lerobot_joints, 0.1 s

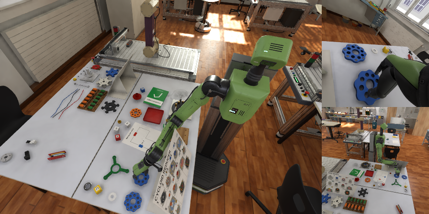R joints 12 26 88 -72 45, 530 -398 761, 0 0 -100, 72 -70 0, 30, tips 15 15 124, 15 78 125, 6 43 74, -10 41 66. Torso joints 686. Base. Camera 809 -171 1789, -62 -25 -74, -41 91 3
{"j1.pos": 11.7, "j2.pos": 25.8, "j3.pos": 87.5, "j4.pos": -72.3, "j5.pos": 45.0, "grip.pos": 31, "thumb_x.pos": 15.1, "thumb_y.pos": 15.4, "thumb_z.pos": 124.4, "index_x.pos": 14.9, "index_y.pos": 77.9, "index_z.pos": 125.1, "middle_x.pos": 6.5, "middle_y.pos": 43.4, "middle_z.pos": 74.1, "ring_x.pos": -9.9, "ring_y.pos": 40.7, "ring_z.pos": 65.9, "t1.pos": 686.4, "forward.pos": 0.0, "left.pos": 0.0, "turn_left.pos": 0.0}

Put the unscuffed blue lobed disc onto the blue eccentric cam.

{"j1.pos": 11.0, "j2.pos": 25.0, "j3.pos": 83.9, "j4.pos": -67.2, "j5.pos": 43.7, "grip.pos": 31, "thumb_x.pos": 15.2, "thumb_y.pos": 15.3, "thumb_z.pos": 124.4, "index_x.pos": 14.9, "index_y.pos": 77.9, "index_z.pos": 125.1, "middle_x.pos": 6.6, "middle_y.pos": 43.4, "middle_z.pos": 74.2, "ring_x.pos": -9.9, "ring_y.pos": 40.7, "ring_z.pos": 65.9, "t1.pos": 686.5, "forward.pos": 0.0, "left.pos": 0.0, "turn_left.pos": 0.0}
